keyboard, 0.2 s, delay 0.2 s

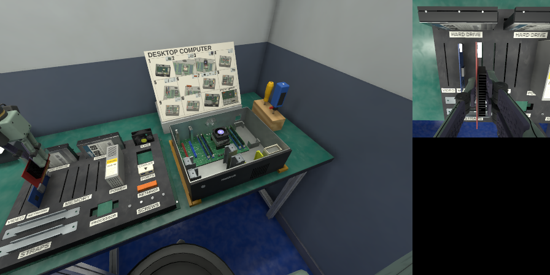R -497 375 297, -2 100 1, 93 1 37, 13. Base. Camera 513, 0 69 72, 100 0 0

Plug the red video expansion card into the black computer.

> d45 r4 w19 x13
